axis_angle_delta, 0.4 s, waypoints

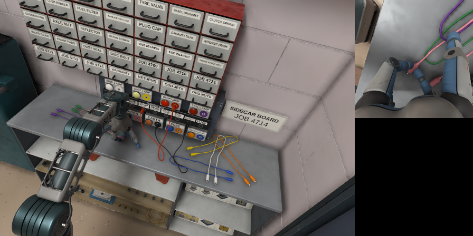R 707 152 717, 0 -1 -100, 98 -19 1, 7, tips 0 -14 156, 106 0 152, 0 12 156, -106 0 152. Base. Camera 36 -232 1644, 71 12 -70, 30 -94 14

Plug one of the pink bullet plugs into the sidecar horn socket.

position: 0.0 -0.5 2.9; rotation: 0.13 0.98 0.15 0.1; gripper: 0.0; thumb: 0.0 1.0 -0.6; index: -0.1 0.0 0.1; middle: 0.0 -1.6 -1.0; ring: 0.1 0.0 0.1
base: 0.0 0.0 0.0
